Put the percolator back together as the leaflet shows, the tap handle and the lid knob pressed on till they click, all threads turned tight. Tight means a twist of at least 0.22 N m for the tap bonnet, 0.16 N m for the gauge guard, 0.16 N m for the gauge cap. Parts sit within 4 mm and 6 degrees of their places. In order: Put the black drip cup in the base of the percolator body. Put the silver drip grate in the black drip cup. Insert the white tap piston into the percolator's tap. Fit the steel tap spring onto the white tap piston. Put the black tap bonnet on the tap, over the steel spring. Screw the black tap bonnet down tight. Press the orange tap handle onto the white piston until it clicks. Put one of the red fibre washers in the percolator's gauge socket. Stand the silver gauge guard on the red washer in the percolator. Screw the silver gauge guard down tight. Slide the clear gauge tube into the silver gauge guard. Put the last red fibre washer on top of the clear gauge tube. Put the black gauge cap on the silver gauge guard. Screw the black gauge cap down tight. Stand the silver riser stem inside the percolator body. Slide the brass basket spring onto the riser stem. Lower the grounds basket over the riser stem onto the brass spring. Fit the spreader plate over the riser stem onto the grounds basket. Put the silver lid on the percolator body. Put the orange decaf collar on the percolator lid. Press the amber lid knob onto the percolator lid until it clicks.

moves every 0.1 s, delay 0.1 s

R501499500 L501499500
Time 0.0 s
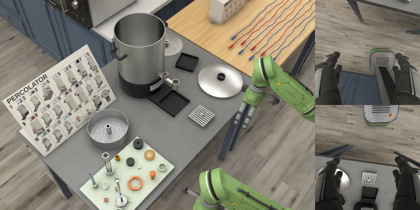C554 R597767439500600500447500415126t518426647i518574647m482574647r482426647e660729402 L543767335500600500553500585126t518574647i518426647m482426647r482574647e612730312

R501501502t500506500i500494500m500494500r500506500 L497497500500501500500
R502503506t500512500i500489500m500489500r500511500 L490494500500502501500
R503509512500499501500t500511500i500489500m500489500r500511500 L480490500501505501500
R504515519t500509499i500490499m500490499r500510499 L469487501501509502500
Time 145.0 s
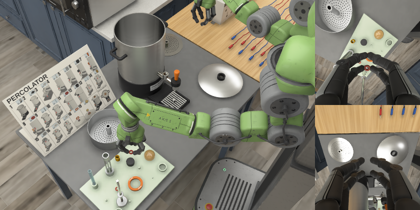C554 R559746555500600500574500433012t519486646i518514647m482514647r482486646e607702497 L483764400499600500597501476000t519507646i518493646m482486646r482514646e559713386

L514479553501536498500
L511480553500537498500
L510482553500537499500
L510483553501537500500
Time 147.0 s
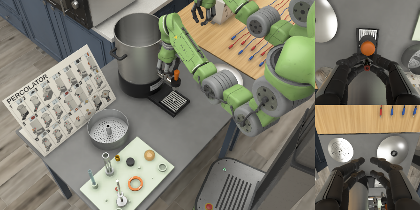C554 R559746555500600500574500433012t519486646i518514647m482514647r482486646e607702497 L519763489500600499433499425000t519507646i518493646m482486646r482514646e559712425

hold
Le500506500
hold
hold
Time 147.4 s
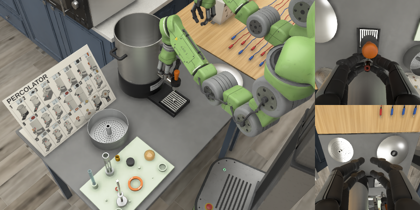C554 R559746555500600500574500433012t519486646i518514647m482514647r482486646e607702497 L519765490500600499434500425000t519507646i518493646m482486646r482514646e559713425

hold
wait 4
L500499497
hold
hold
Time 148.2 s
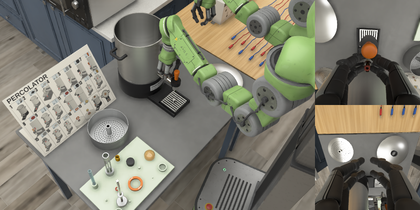C554 R559746555500600500574500433012t519486646i518514647m482514647r482486646e607702497 L519765489500600499434500425000t519507646i518493646m482486646r482514646e559714425

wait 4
L500501498501501501500
L500502498
L500503498
L500503499
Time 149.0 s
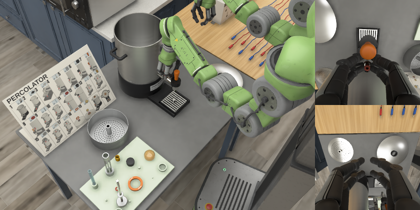C554 R559746555500600500574500433012t519486646i518514647m482514647r482486646e607702497 L519765489500600500433500426000t519507646i518493646m482486646r482514646e559715424

hold
hold
Lt499497499i500505498m500506498r500493498
Lt499500499i500501498m500504498r500496498
Lt500506500i500494500m500500499r500501500
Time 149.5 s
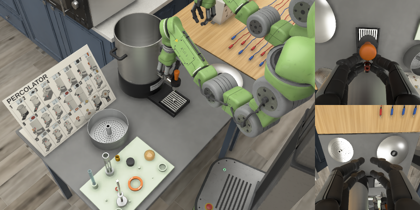C554 R559746555500600500574500433012t519486646i518514647m482514647r482486646e607702497 L519766489500600500433500426000t519507646i518494646m482486646r482513646e559715424

Lt500510501i500490501m500497501r500504501
Lt500511502i500490502m500497501
Lt500509501i500491501r500503500
Lt500503500i500496500
